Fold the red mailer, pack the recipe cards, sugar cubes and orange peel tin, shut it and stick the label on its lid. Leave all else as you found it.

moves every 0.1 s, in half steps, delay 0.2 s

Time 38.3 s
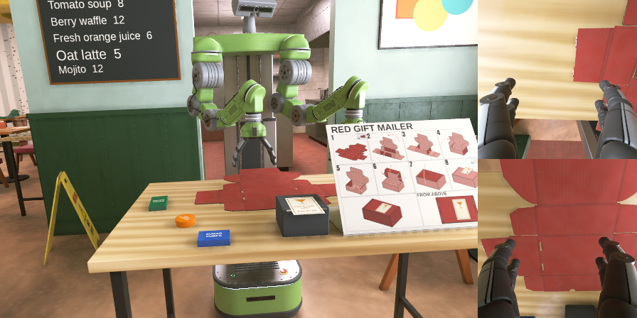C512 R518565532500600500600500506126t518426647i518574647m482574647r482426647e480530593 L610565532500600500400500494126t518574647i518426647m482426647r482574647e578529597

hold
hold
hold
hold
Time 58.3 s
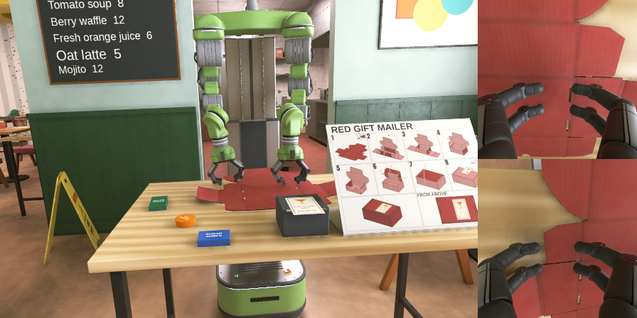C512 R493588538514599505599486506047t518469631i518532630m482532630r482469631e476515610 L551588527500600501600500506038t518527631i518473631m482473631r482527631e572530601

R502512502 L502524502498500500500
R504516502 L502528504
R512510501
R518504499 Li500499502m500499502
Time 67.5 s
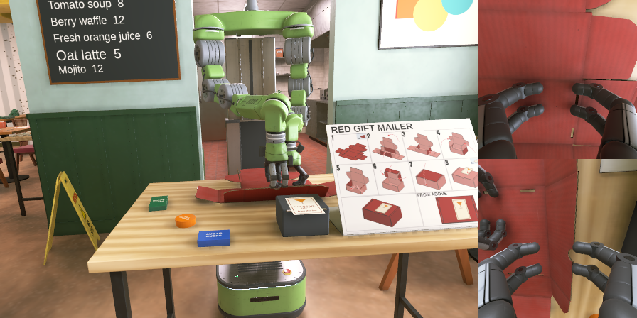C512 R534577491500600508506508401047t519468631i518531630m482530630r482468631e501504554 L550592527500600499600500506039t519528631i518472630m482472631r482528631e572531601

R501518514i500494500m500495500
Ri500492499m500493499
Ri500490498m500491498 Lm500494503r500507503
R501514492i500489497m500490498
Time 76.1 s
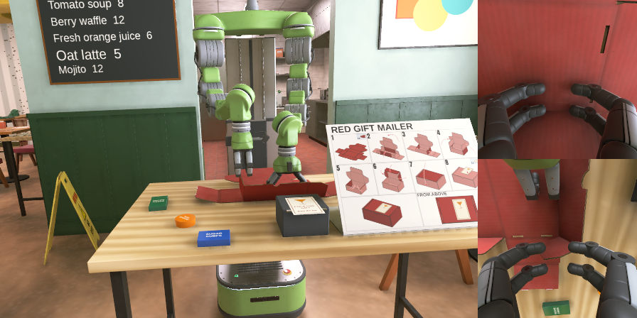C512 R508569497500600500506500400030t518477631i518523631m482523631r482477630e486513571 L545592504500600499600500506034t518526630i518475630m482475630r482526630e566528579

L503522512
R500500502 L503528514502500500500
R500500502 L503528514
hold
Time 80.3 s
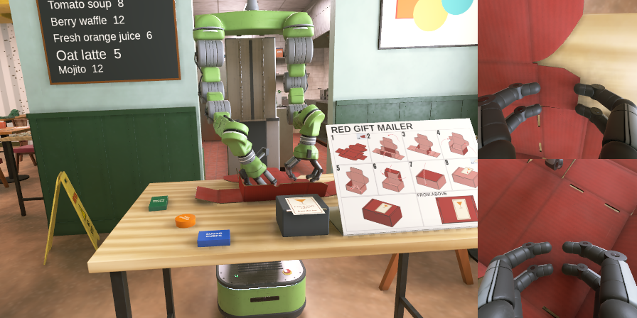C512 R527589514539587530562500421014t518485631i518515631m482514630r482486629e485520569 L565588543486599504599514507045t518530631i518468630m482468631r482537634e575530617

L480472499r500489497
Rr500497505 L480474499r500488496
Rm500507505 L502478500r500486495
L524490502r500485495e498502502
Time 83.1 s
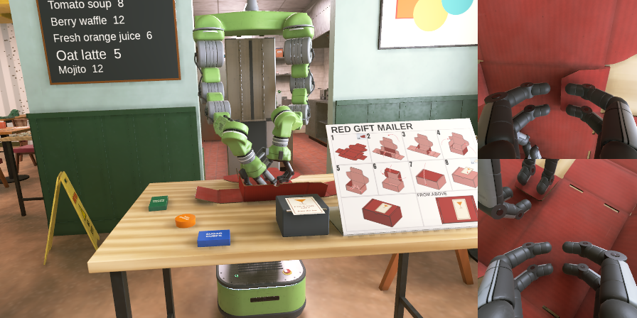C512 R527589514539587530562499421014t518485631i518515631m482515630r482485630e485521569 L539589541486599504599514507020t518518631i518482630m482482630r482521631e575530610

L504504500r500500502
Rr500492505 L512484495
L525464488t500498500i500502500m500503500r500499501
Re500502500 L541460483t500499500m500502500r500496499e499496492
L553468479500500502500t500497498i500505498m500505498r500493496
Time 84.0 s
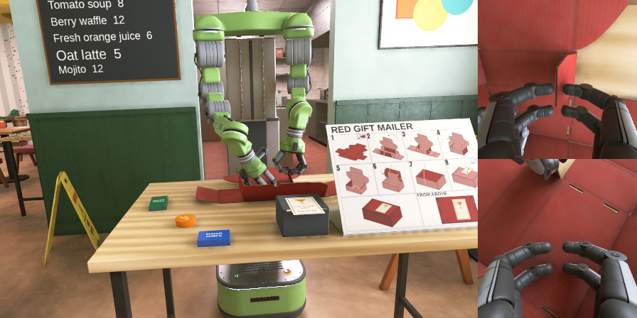C512 R527589514539587530562499421014t518485631i518515631m482515630r482485630e485520569 L553581537481598501598519507008t518513628i518489627m482489627r482511627e575529611

Lt500505503i500495505m500500505r500501505
Rr500492506 L500502498502500500500r500500504
L499502488508500501500m500503501r500497501
L500500476516500501500m500505500r500496500
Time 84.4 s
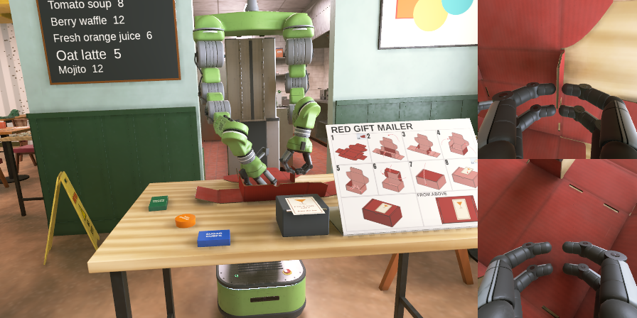C512 R527589514539587530562499421014t518485631i518515631m482515630r482485630e485520569 L557581537479598498598521507009t518514630i518489630m482491630r482510630e575529614

L502498468522500501500i500499500r500496500
L504500462524500502500t500492497i500509495m500508495r500493495
L503508460524500502500t500496500i500502500m500502499r500498500
Rr500491506 L502512462522500501500t500495501i500504501r500497500
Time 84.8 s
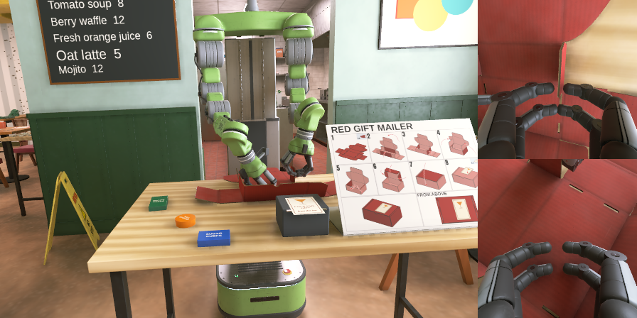C512 R527589514539587530562499421014t518485631i518515631m482516630r482485630e485520569 L557581532478597511597521510012t518515630i518488631m482494631r482507631e575527604

L502514462514500501500t500497502i500502502
L504516464t500496501i500504501
Rm500509506 L502520468t500495500i500504500m500502499
L502526474t500495496i500508495m500510494r500490494
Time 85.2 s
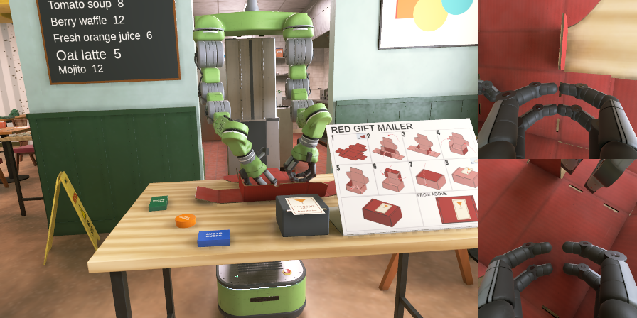C512 R527589514539587530562499421014t518485631i518515631m482516630r482485630e485520569 L558583524477594524597521512000t518508631i518493631m482494631r482507631e574524587

Rm500508506r500492506 L501526478t500494495i500510493m500512492r500488492
Rm500508505 L501524484t500499498i500504497m500505497r500495497
L501514492i500502499r500496498
L500504498m500504498
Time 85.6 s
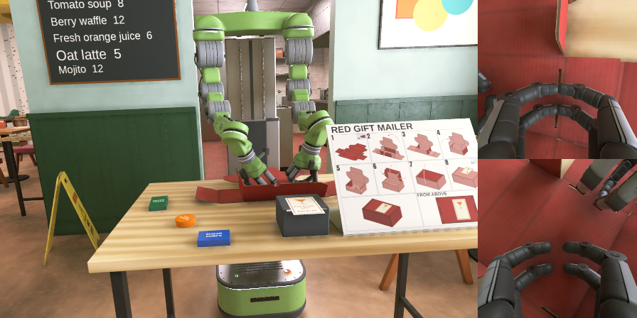C512 R527589514539587529562499421014t518485631i518515631m482516631r482484631e485520569 L558588519477594524597521512000t518506630i518495630m482494631r482505631e574525580

Rm500508505 Lt500499499r500497498
Lm500504497
Rm500507505 L500500502498500500500r500498498
Rr500493506 L502488504490502499500t500502500i500498499m500499498r500502499
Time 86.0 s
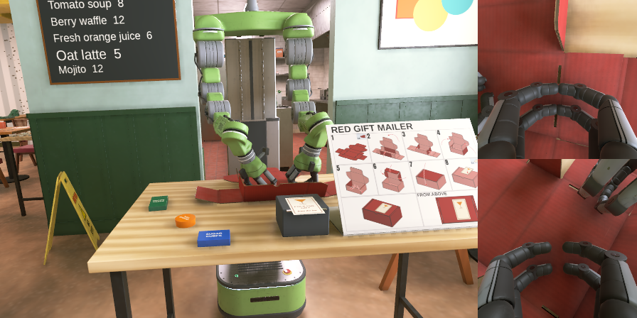C512 R527589514539587529562499421014t518485631i518515631m482516631r482484631e485520569 L558590517477594524597520512000t518507630i518494630m482494631r482505630e574525579

L505474510480502499500t500508500i500491500m500491500r500510500
L505468520476500498500t500512501i500486500m500486500r500514500
L500468528476500498500i500488501m500487501
Rr500493505 L500472536478500499500t500505500m500493500
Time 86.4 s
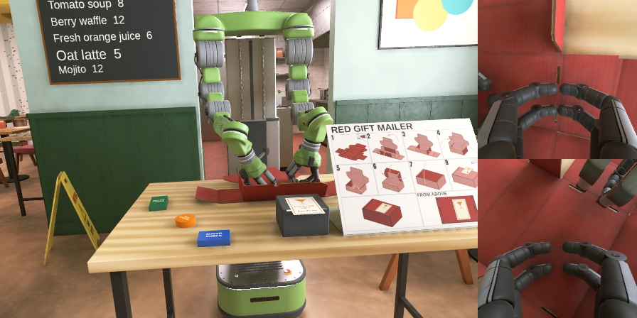C512 R527589514539587530562499421014t518485631i518515631m482515631r482484631e485520569 L559586519478597514597521510006t518512630i518490630m482489630r482511630e574526585

L499478544482500499500
L497488550490500499500
L497496552t500497500i500502500m500502500r500498500
Rm500506504 L497502550i500502499m500502499r500498499
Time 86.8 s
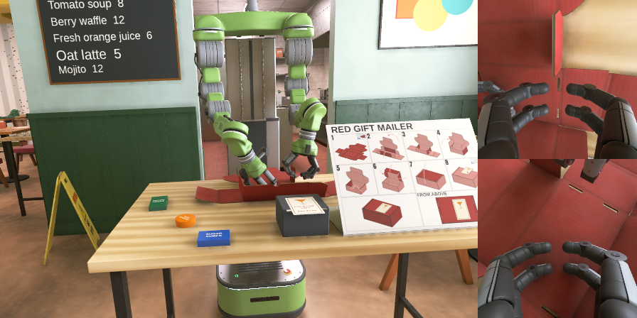C512 R527589514539587530562499421014t518485631i518515631m482516631r482484631e485520569 L559581527479598498598521506023t518520630i518481630m482480630r482520630e575529602

Rr500494505 L495502542t500493498i500508497m500507497r500493497
L495500522t500496500i500504500m500504500r500496500
L496500506i500504501m500504501r500497501
Lt500499501i500503502m500503502r500497502
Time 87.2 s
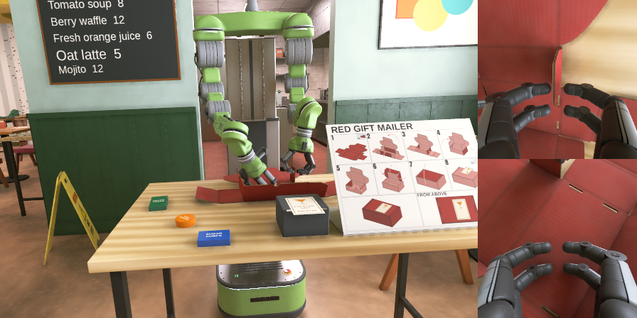C512 R527589514539587530562499421014t518485631i518515631m482516631r482485631e485520569 L558581536479598498598521506014t518514630i518485629m482484629r482516629e575529613

Lt500498501i500504501m500504501r500496501
Lt500497500i500505500m500505500r500496500
Lt500496500i500505500m500505500r500495500
Rm500505504 Lt500496500i500505500m500505500r500495500
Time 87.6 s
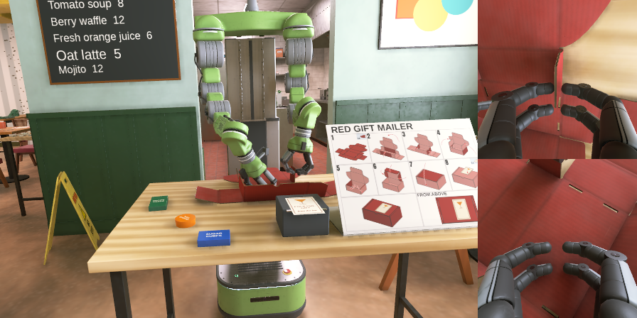C512 R527589514539587529562499421014t518485631i518515631m482516631r482485631e485520569 L557581537479598498598521506007t518512631i518489631m482488631r482513631e575529614

Lt500496500i500505500m500505500r500495500
Rr500494504 Lt500501500i500501500m500504500r500495500
Lt500497497i500507495m500505496r500495496
Lt500491494i500514490m500513491r500487491
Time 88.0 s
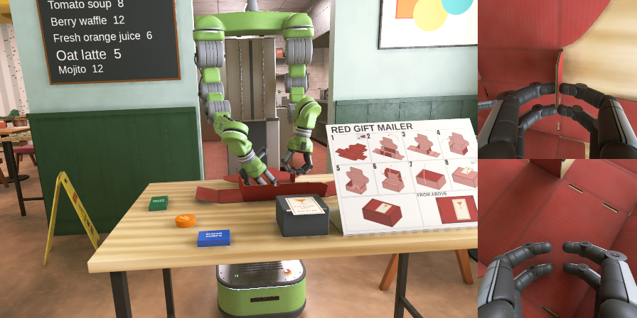C512 R527589514539587529562499421014t518485631i518515631m482516631r482485631e485520569 L557580537479598498598521506000t518509631i518493632m482493631r482508631e575529614

Rm500505503 Lt500486490i500520484m500519484r500481485
Li500520485
Lt500485490i500521485m500519486r500481486
Rr500495505 Lr500481487
Rm500504504 L498498496502500500500
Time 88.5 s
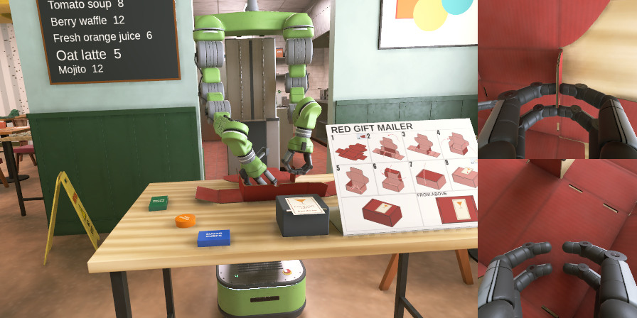C512 R527589514539587530562499421014t518485631i518515631m482516631r482484630e485520569 L558581537480598498598521506000t518508630i518494630m482495629r482505629e575529614

L499498492506500500500
L499498486510500503500
L499498480512500503500
L500500472516500501500
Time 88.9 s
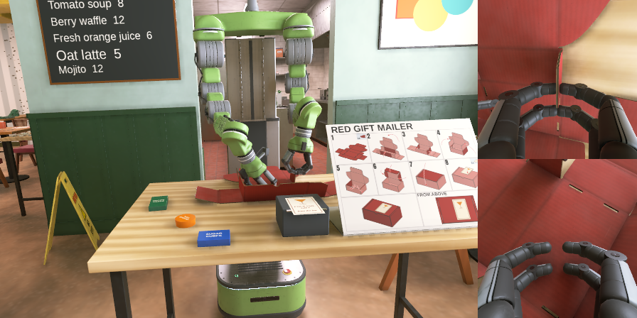C512 R527589514539587530562499421014t518485631i518515631m482516631r482485630e485520569 L558580536480598500598520507000t518508630i518494630m482495629r482505629e575528612

L498502464520500501500
L499506460522500503500
Rm500503503 L499512458522498503500
Rm500502503 L499518458516498501500
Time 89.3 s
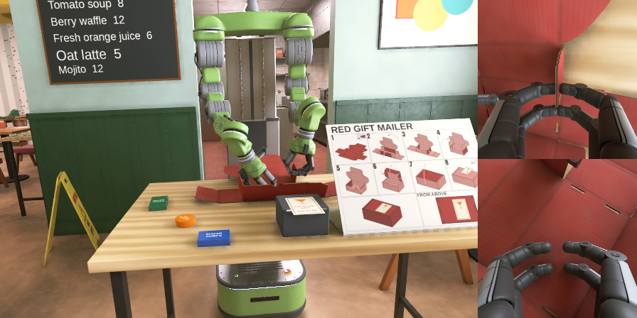C512 R527589514539587529562499421014t518485631i518515631m482516631r482485631e485520569 L558580532479597513598520509000t519508630i518494630m482495629r482505629e575526600

L499522460
L498528466
L500532470
Rm500502503 L500534476t500487492
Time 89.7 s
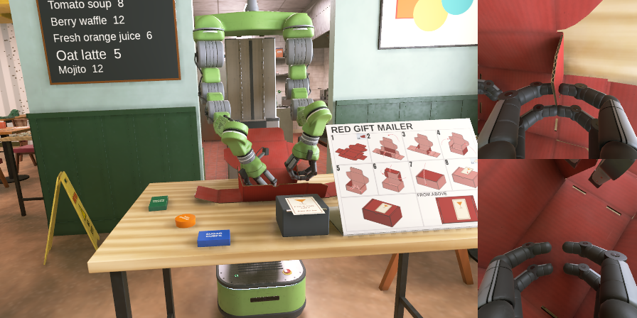C512 R527589514539587529562499421014t518485631i518515631m482516631r482485631e485520569 L558582523478595524597520511000t519508629i518494630m482495629r482505629e574522585

L499534482
L499526492
Rm500502503 L498516500
Rm500502503
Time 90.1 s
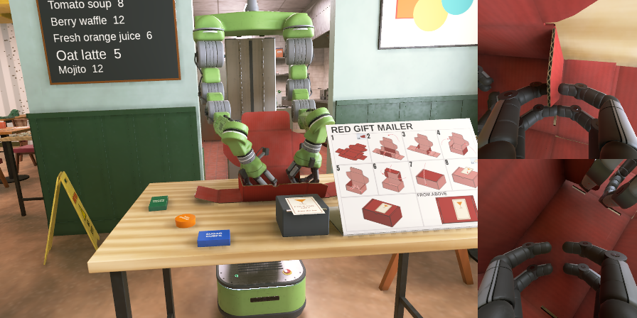C512 R527589514539587529562499421014t518485631i518515631m482516631r482485631e485520569 L559586517478594524597520511000t519508629i518493631m482495629r482505629e574523578

hold
Rt500499499i500501500m500503503r500493504 Lt500487493i500522483
R495490508506506502500t500494500i500507500m500509503r500486504 Le502512504
R492456507510516507500t500488500i500512500m500517502r500479503 L500508504
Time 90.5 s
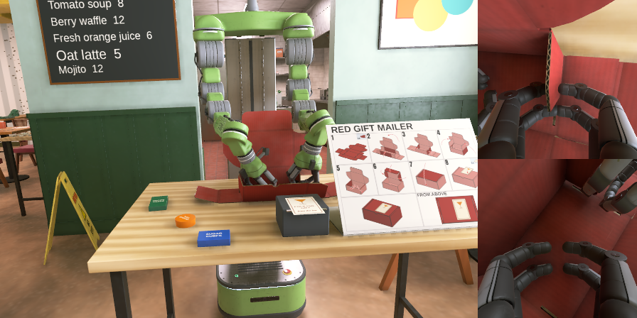C512 R527589514539587529562499421014t518485631i518515631m482515631r482485631e485520569 L559588516478595524597520511000t519508629i518493631m482495629r482505629e574524578

R492438499511532511500i500511500m500514499r500485499 L502506506
R492446499515548519500m500506498r500497497e497476510
R490456501519558523500m500500498r500504497e499482508 L497504508500500502500
R490460499519560523500t500499500m500498499e499476508 L498506506e500500502
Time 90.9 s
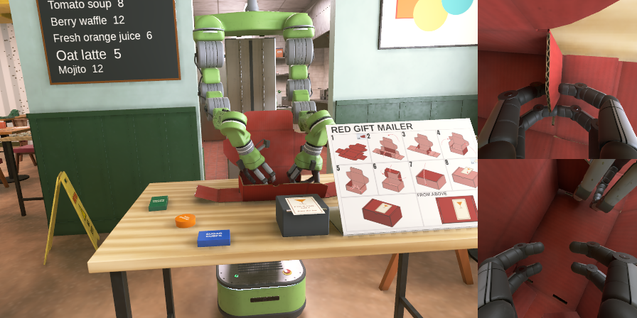C512 R525580514538588528546509412036t518474631i518526631m482530632r482467633e484517571 L559588516478595524597520512000t519508629i518493631m482495629r482505629e574525578

R488462497517558523500m500498499r500503499 Le500512502
R486464499517558523500 Li501523482
R482466499515560521500
R480466499515560519500
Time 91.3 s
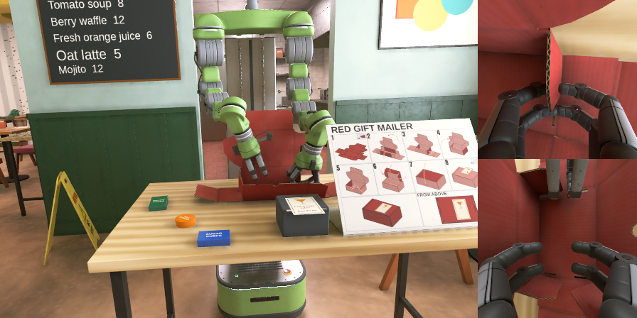C512 R523571514533591524500525403039t518472631i518528631m482528631r482471631e484512573 L559588516478594524597520511000t519508629i518493631m482495629r482505629e574525578

R476468498515562519500
R472474498513560519500e495490510
R468482500513560519500e493504510
R466488500513562517500e493508512
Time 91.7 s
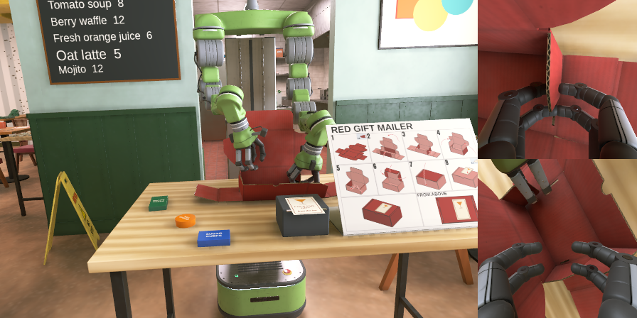C512 R518564513530594519453532418039t518472631i518528631m482528631r482472631e483506576 L559588516478594524597520511000t519508629i518493631m482495629r482505629e574525578

R464494500511562517500e491510511 Le500504504
R462502502509562517500e493512514 Le500500504
R464512502509562517500e493516514 Le500498502
R470522502509562515500e495512512
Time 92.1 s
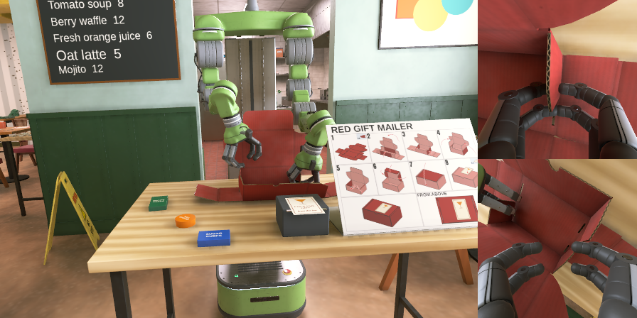C512 R510562512525596514417529452039t518472631i518528631m482528631r482472631e481508579 L559588516478594524597520512000t519508629i518493631m482495629r482505629e574526578

R480536501507552510500 Lt499488493i501523481
R490552501503538508500
R496542502502522506500
R500516502500508502500
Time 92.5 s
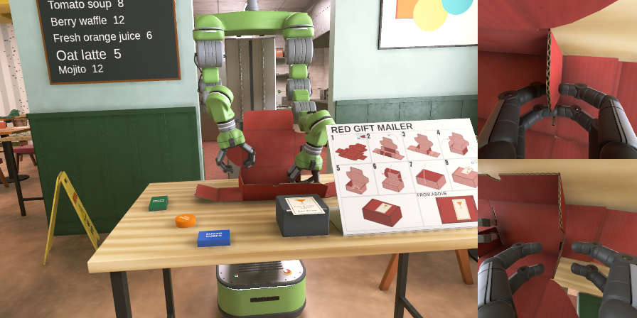C512 R504567512522597510403523489039t518472631i518528631m482528631r482472631e480510582 L559588516478594524597520511000t519508629i518494631m482495629r482505629e574525578

hold
R500500502
Rt500501500m500499500r500501500
R500516500
